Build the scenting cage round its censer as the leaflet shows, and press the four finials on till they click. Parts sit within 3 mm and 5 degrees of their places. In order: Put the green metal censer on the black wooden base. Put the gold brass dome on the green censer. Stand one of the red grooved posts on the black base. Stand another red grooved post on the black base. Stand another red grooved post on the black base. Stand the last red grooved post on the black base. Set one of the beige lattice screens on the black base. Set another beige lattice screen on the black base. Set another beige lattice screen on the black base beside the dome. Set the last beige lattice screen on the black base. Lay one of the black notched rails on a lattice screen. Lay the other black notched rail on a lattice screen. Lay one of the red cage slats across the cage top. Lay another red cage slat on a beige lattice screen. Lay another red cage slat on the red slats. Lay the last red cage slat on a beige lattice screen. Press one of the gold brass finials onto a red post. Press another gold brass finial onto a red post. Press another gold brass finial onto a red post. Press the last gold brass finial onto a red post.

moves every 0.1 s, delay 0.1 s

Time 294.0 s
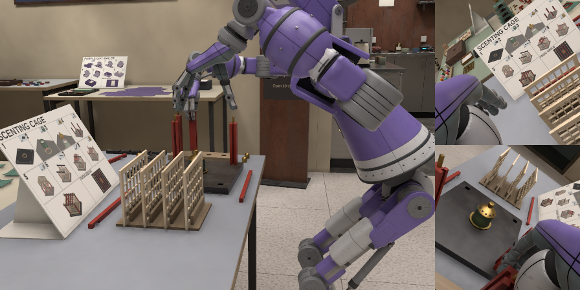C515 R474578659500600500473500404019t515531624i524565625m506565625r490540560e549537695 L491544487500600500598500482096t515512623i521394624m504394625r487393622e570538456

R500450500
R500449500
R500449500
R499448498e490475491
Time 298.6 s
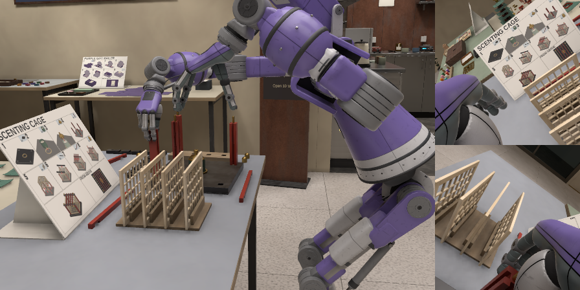C515 R448583580500600498478498403019t515531624i524565625m506565625r490541559e514537641 L491543487500600500598500482096t515512623i521394624m504394625r487393622e570538456

R500508500
R500507500
R500505500
hold
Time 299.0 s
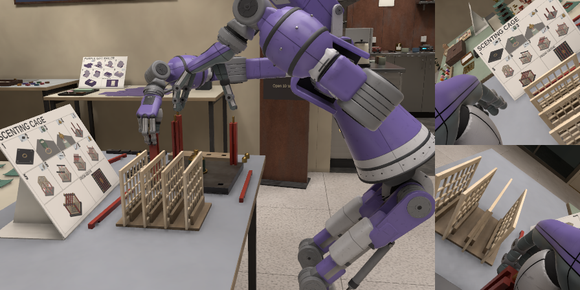C515 R448586580500600498478498403019t515531624i524565625m506565625r490541559e514539641 L491543487500600500598500482096t515512623i521394624m504394625r487393622e570538456

hold
Rt501505499i499496499r500501499
Rt500502500i500499500m500499500r500500499
R500500500t500499500i500501500m500501500r500499500
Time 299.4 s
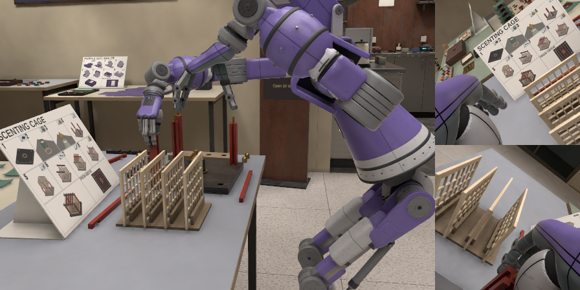C515 R448586580500600498478498403020t515530625i524565625m506565625r490542558e514539641 L491543487500600500598500482096t515512623i521394624m504394625r487393622e570538456

Rt500499500i500502500m500502500r500499501
Rt500498500i500502500m500502500
Rt500498500i500503500m500503500
Rt500494500i500505500m500505500r500500501
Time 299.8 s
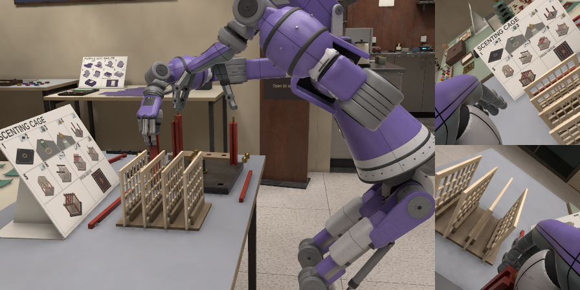C515 R448586580500600498478498403025t515528625i524568626m506568626r490541559e514539641 L491544487500600500598500482096t515512623i521394624m504394625r487393622e570538456

Rt500493500i500505500m500505500r500500504
Rr500499505
Rr500499505
Rr500500503
